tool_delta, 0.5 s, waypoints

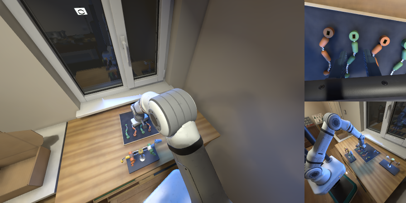R -85 691 380, 0 100 0, -84 0 -55, 31. Base. Head 52 47. Camera 1547, 0 73 68, 100 0 0

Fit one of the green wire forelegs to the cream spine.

R500500535500500498500 B500500500 E500500
